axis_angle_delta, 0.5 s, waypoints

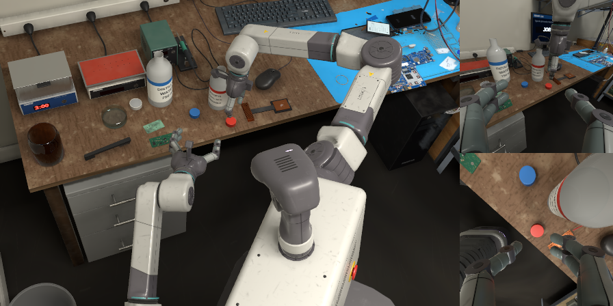R 416 -556 94, 2 -1 -100, 6 -100 1, 44, tips 0 -32 145, 12 30 146, -12 30 146. L 438 -333 178, 20 -94 -29, -98 -21 0, 91, tips 0 56 146, 12 -53 146, -12 -53 146. Camera 105 475 1401, 16 -54 -82, -92 -39 8

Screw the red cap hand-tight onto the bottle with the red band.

right position: 0.0 0.0 -0.4; rotation: 0.67 0.61 -0.42 1.2; gripper: 4.5; thumb: 0.0 0.0 0.0; index: 0.0 0.1 0.0; middle: 0.0 0.1 0.0
left position: 0.1 -2.3 -1.8; rotation: -0.20 -0.17 -0.97 0.3; gripper: 8.7; thumb: 0.0 -0.3 0.0; index: 0.0 0.0 0.0; middle: 0.0 0.0 0.0
